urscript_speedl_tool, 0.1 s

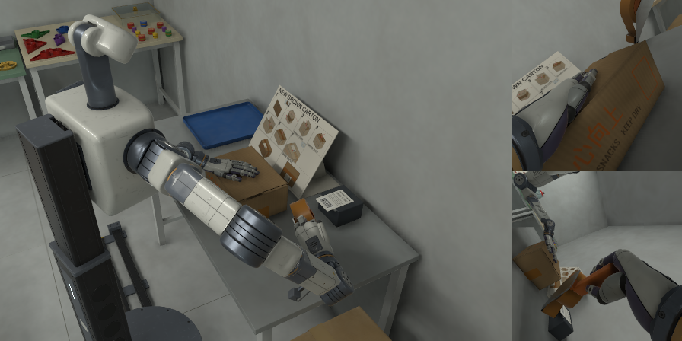R 144 908 957, 10 45 89, -51 -74 44, 15, tips 20 30 124, 23 60 126, 8 59 125, -10 44 56, -22 42 51. L -79 1087 1370, 44 89 -9, -89 45 9, 30, tips 55 -104 74, 27 -143 97, 4 -154 102, -18 -145 97, -40 -123 85. Base. Camera 1154, 0 59 80, 100 0 0

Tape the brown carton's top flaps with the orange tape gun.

speedl(in_tool([0.023, 0.021, 0.054, -0.27, 0.38, 0.49]), a=5) # right
rq_move(255) # right
set_thumb([0.000, 0.000, 0.000]) # right
set_index([0.000, 0.000, 0.000]) # right
set_middle([0.000, 0.000, 0.000]) # right
set_ring([0.000, 0.000, 0.000]) # right
set_little([0.000, 0.000, 0.000]) # right
speedl(in_tool([0.000, 0.000, 0.000, 0.00, 0.00, 0.00]), a=5) # left
rq_move(184) # left
set_thumb([0.010, -0.001, 0.000]) # left
set_index([0.000, 0.000, 0.000]) # left
set_middle([0.000, 0.000, 0.000]) # left
set_ring([0.000, 0.000, 0.000]) # left
set_little([0.000, 0.000, 0.000]) # left
set_base([0.000, 0.000, 0.00])
